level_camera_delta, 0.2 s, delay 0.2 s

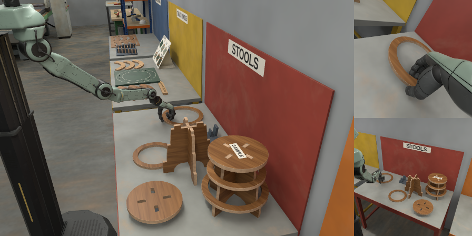R -98 957 1812, -2 100 3, 88 1 48, 36, tips 20 29 148, 31 84 150, 8 83 150, -13 48 80. Base. Camera 976, -1 46 89, 100 2 0

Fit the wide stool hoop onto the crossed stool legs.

R499504499500500500493t500500500i500494500m500494500r500500500 B500500500
